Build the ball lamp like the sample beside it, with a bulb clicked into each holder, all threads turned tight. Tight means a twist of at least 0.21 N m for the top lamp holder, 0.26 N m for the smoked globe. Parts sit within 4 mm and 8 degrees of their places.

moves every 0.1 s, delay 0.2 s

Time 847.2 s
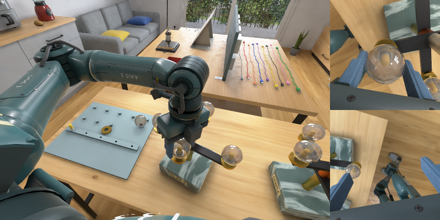C542 R632553244500600500517500402110e623530177 L510590312499600500585500552056e439543337 E528542

L500501500500532499500
L500501500499547499500e498497500
L500501500499553499500
L500501500500554499500
L500501500500555499500
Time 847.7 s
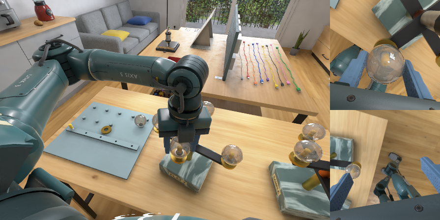C542 R632553244500600500517500402110e623530177 L510589312499600500600501500056e439542337 E528542

L500501500499555499500
L501501500499555499500
L501501500499555499500
L501501500499555499500e497499500
L501501500498555499500
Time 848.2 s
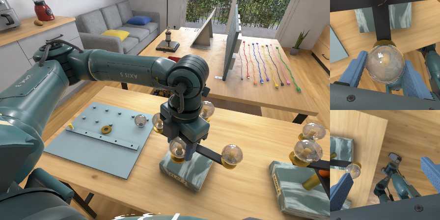C542 R632553244500600500517500402110e623530177 L510589313499600501554501416056e439542337 E528542

L501501500498554499500
L501501500498554499500
L501501500498555500500
L501501499499555500500
L501501499499554500500e501498500
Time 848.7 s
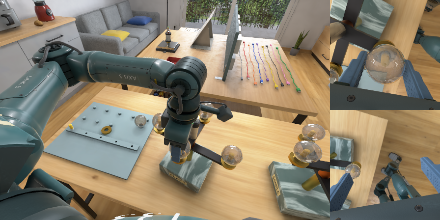C542 R632554244500600500517500402110e623530176 L510590313500600501457501410056e439543337 E528542

L501501499499554500500
L501501499499555500500
L501501499499555500500
L501500499499555500500
L501500499500555500500
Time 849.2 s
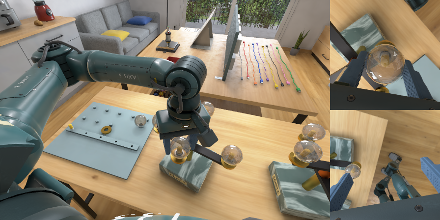C542 R632553244500600500517500402110e623530176 L510590313501600500401501488056e438543337 E528542

L501500499500554500500e503498500
L501499499500554500500
L501498499500554500500
L501498499500551500500
L500498499500532500500
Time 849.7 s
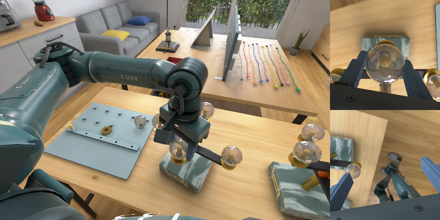C542 R632554244500600500517500402110e623531176 L510591313500600500437500578056e439543337 E528542

L500498499500512500500
hold
hold
L500499499500493500510
L500500499500484500500
